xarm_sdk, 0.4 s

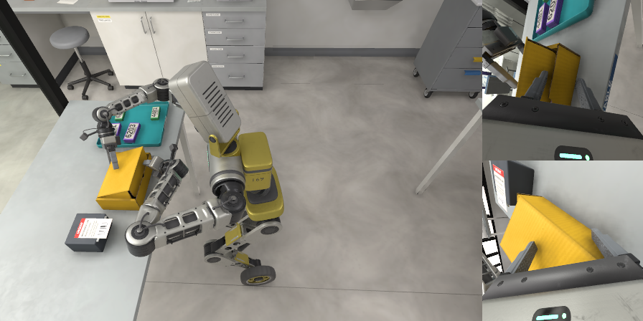R 508 -96 79, -4 65 -76, 43 -68 -60, 106. L 350 -67 72, 61 -57 -55, -61 11 -79, 56. Base. Camera 63 729 1049, -7 -62 -78, -99 13 -2
right.set_servo_cartesian([508.4, -96.4, 79.0, -142.0, -14.4, 21.2])
right.set_gripper_position(820)
left.set_servo_cartesian([350.5, -66.6, 71.6, -124.9, -16.2, -122.2])
left.set_gripper_position(434)
base.move(0.0, 0.0, 0.0)

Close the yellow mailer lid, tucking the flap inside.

right.set_servo_cartesian([506.6, -96.4, 72.4, -142.2, -13.2, 21.2])
right.set_gripper_position(815)
left.set_servo_cartesian([343.8, -62.9, 92.5, -127.5, -15.6, -119.8])
left.set_gripper_position(123)
